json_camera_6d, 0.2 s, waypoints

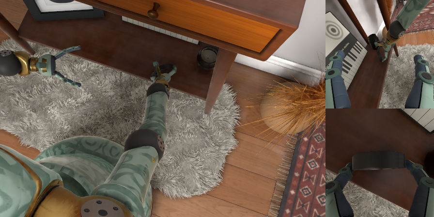R 5 -129 1002, 11 -51 85, 93 -26 -27, 61, tips 0 -37 97, 0 35 97. L -228 -113 786, 98 2 20, -6 98 21, 83, tips 0 50 96, 0 -49 97. Camera 998, 0 -20 -98
{"right": {"position": [0.005, -0.129, 1.002], "rotation": [-0.357, -0.822, -0.444, 0.928, -0.255, -0.273], "gripper": 0.061, "thumb": [0.000, -0.037, 0.097], "index": [0.000, 0.035, 0.097]}, "left": {"position": [-0.228, -0.113, 0.786], "rotation": [0.191, 0.217, -0.957, -0.060, 0.976, 0.209], "gripper": 0.083, "thumb": [0.000, 0.050, 0.096], "index": [0.000, -0.049, 0.097]}}

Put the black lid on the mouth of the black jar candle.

{"right": {"position": [0.006, -0.133, 0.997], "rotation": [-0.359, -0.819, -0.448, 0.927, -0.254, -0.277], "gripper": 0.046, "thumb": [0.000, -0.017, 0.096], "index": [0.000, 0.006, 0.092]}, "left": {"position": [-0.228, -0.112, 0.786], "rotation": [0.190, 0.217, -0.957, -0.057, 0.976, 0.210], "gripper": 0.083, "thumb": [0.000, 0.050, 0.096], "index": [0.000, -0.049, 0.097]}}
